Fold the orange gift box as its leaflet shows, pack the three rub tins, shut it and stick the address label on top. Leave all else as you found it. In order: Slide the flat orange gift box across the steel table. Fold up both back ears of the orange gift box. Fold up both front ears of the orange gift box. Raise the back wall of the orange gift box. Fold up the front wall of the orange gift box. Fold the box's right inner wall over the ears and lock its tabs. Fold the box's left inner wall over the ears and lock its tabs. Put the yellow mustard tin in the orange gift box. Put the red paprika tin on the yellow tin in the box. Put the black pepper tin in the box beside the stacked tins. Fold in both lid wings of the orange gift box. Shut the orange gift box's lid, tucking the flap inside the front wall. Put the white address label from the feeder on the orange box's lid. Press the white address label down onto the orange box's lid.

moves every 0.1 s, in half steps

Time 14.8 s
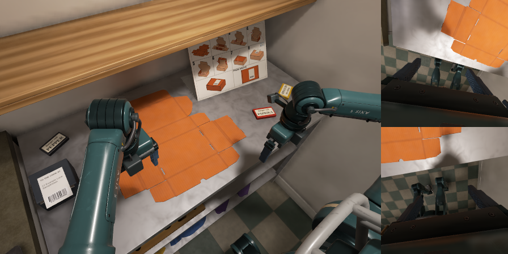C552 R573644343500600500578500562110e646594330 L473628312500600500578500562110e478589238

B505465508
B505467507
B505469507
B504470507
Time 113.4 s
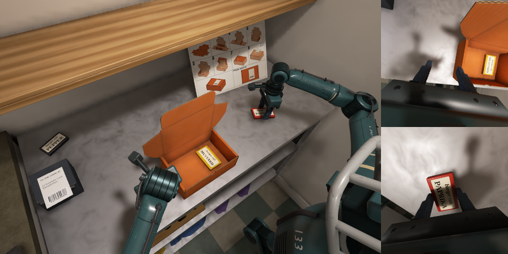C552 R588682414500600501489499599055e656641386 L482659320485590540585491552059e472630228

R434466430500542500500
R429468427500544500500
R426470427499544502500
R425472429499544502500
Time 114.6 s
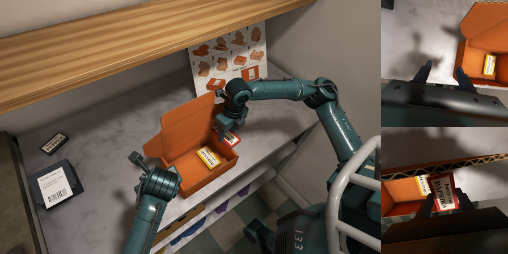C552 R538664366500600500579500562055e612625384 L482659320485590540585491552059e472630228

R418500446502520501500e419482463
R436500458501510503500
R456500472
R477502487
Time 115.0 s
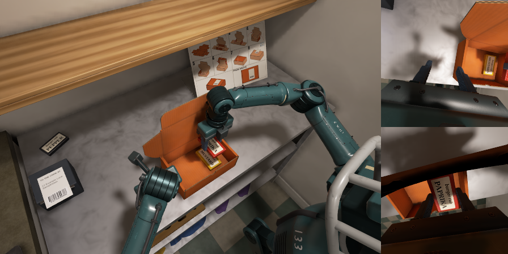C552 R525665358500600500583500556055e598623378 L482659320485590540585491552059e472630228

R494500498500500500500
hold
R502500501
hold
R500500500
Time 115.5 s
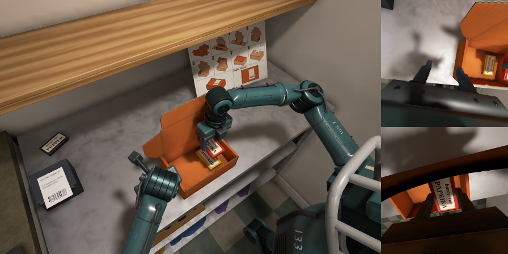C552 R525665358500600500583500556055e597623377 L482659320485590540585491552059e472630228

R500508500 L505500496500500500506
R500524500 L512500486
R500548500 L523500474500500500515
R501570498500498500500 L535500463
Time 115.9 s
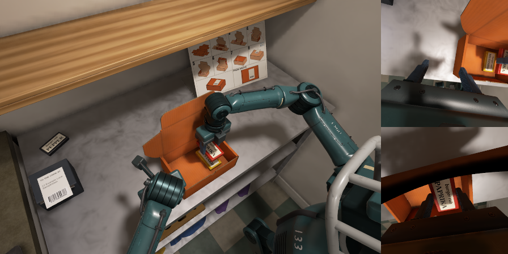C552 R525672358500600500583500556055e597625378 L485659316485590540585491552078e472631226

R501574498 L536502462500498500510
R500560500e500524507 L528502471
R500540500500500500504e502512504 L516502484
R500522500 L507500493
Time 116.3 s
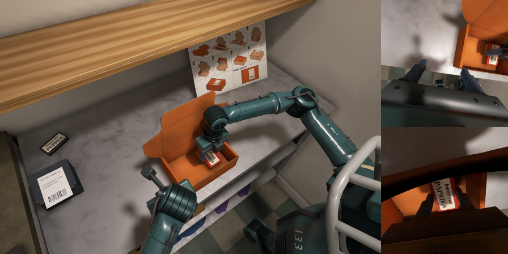C552 R525683358500600500582500557055e597631380 L490659311484590540584491553084e473631221

R500510500500500500510
R500506500500500500507 L500500500
hold
hold
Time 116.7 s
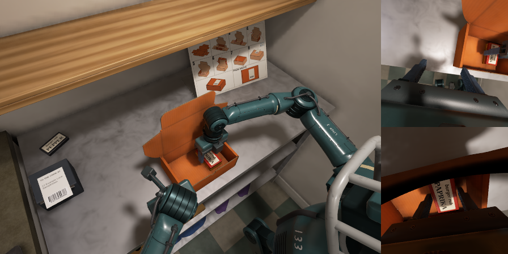C552 R525684358500600499582500557062e597632380 L491659310484590540584491553084e473631221

R500496500500500500503
R500494500
R500478500
R500454500
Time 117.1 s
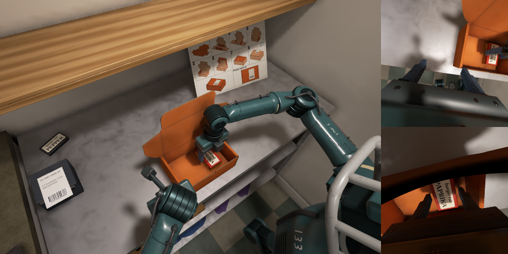C552 R525681358500600499582500557065e597631380 L491659310485590540584491553084e473631221

R506434495500500500495
R515426486
R522438479
R524460475
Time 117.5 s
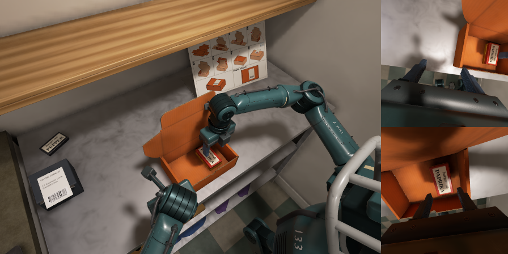C552 R529667355500600500582500557060e599625379 L491659310484590540584491553084e473631221

R519482479e512484501
R510494490e506488499
hold
hold
hold
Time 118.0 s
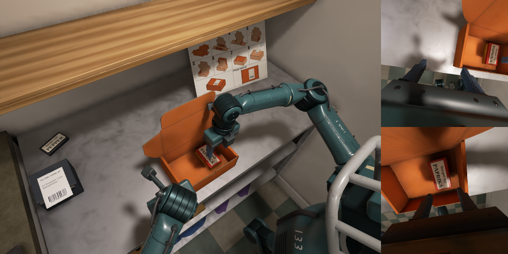C552 R531666353500600500582500557060e600622379 L491659310485590540584491553084e473631221

R500496500 L500496500
R500482500e500482500 L500482500e502478497
R500464500e500466500 L500464500e501462498
R500452500e500456500 L500452500e500456500
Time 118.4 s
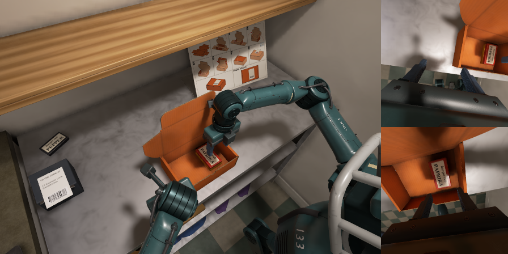C552 R531662353500600500582500557060e600619379 L491655310484590540584491553084e473627221

R500452500e498456499 L500452500e500456500
R500454500e498456499 L500454500e500456500
R500460500e500458500 L500460500e500458500
R500472500e501464503 L500472500e499464497
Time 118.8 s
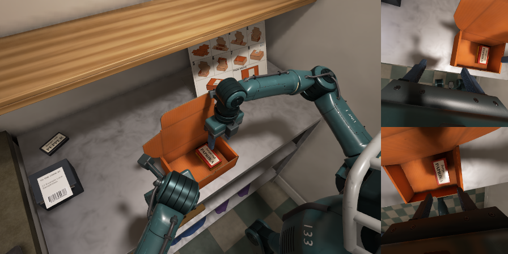C552 R531653353500600500582500557060e600609379 L491646310484590540584491553084e473617221

R500488500 Le499480497
hold
hold
hold
